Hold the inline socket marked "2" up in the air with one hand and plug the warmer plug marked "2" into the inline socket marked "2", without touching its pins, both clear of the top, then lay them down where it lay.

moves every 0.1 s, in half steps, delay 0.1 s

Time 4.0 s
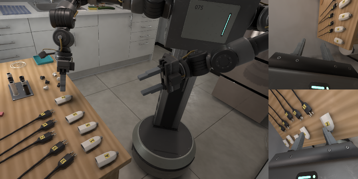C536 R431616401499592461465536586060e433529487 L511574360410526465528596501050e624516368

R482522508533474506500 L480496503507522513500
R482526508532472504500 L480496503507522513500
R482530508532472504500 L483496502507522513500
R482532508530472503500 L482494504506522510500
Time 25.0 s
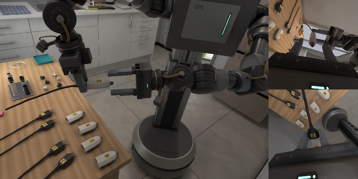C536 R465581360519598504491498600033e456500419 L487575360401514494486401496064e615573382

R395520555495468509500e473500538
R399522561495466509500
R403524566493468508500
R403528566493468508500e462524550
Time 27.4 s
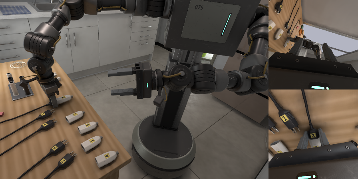C536 R417638400504600502435501576033e436536447 L487575360401514494486401496064e615573382

hold
R500500500499500502510
R500500500499500502509
hold
hold
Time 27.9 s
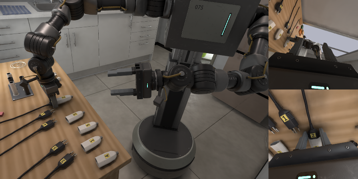C536 R417638400504600501435501576043e436536447 L487575360401514494486401496064e615573382

R500488500
R500468500
R498440499
R498414499
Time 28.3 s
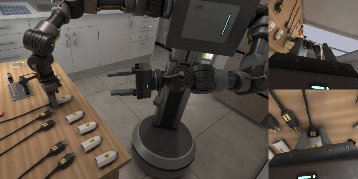C536 R417635400504600501435501576042e436535448 L486575360401514494486401496064e615573382

R496408498500500500518
R498422499
R499450502
R500476500
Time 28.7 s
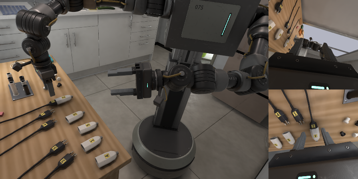C536 R417619400503600501435502576058e435529452 L487575360401514494486401496064e615573382

hold
hold
hold
hold
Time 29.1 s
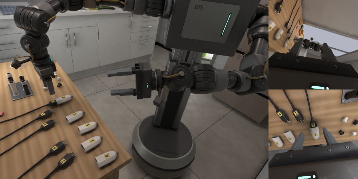C536 R417617400504600501435501576060e435528453 L487575360401514494486401496064e615573382

hold
hold
hold
hold
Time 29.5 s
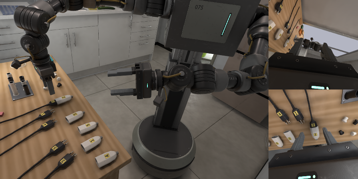C536 R417617400504600501435501576060e435528452 L487575360401514494486401496064e615573382

hold
hold
hold
hold
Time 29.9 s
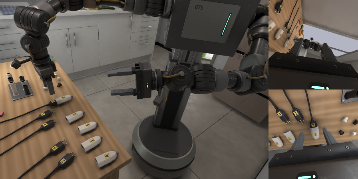C536 R417617400504600501435501576060e435528452 L487575360401514494486401496064e615573382

done
